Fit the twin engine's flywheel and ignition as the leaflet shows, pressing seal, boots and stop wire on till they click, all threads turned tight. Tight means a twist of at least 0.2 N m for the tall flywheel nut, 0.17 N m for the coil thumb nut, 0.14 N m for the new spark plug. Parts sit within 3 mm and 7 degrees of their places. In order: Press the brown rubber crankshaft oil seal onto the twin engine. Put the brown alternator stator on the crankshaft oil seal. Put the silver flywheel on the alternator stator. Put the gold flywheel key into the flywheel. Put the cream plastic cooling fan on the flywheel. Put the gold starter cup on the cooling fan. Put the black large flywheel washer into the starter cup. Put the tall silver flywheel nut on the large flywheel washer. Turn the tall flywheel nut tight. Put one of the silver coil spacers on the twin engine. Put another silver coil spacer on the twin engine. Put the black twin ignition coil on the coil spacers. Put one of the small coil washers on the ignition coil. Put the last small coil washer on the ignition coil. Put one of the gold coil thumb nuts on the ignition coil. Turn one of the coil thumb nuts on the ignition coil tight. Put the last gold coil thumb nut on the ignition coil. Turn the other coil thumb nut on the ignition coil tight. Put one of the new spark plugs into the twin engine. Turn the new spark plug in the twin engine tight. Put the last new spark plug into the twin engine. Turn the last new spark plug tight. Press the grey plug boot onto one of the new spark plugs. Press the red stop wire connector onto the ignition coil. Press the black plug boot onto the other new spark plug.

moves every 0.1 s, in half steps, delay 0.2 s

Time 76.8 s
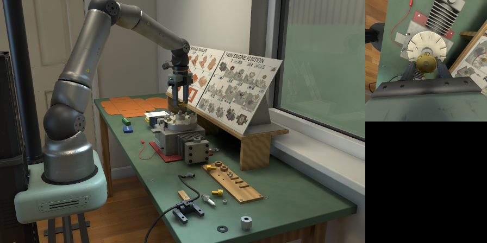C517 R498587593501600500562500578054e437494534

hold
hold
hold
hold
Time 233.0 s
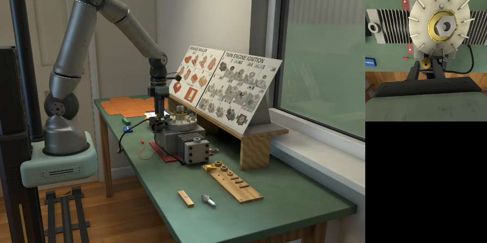C517 R475598593500600500546500411033e425482544

R500500500500546500500
R500500500500586500500
R500500500500604500500
R500500498500608500500
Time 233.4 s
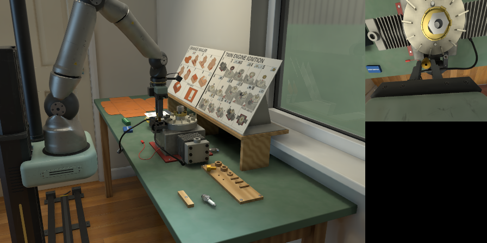C517 R475598593500600500524500403023e424482544

R500500498500608500500
R500500498500608500500
R500500498500608500500
R500500498500608500500
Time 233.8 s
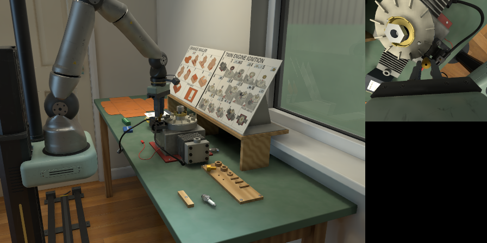C517 R475598593500600500445500416023e422481546

R500500498500608500500
R500500498500604500500
R500500498500578500500
R500500498500552500500
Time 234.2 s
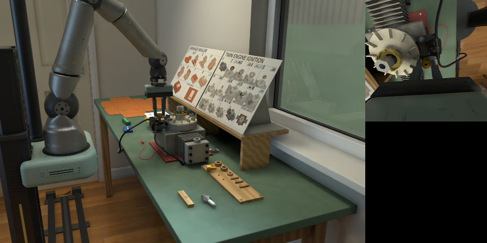C517 R475598593500600500402500483023e421481548

R500500500498540500500
R500500500500490500500
hold
hold
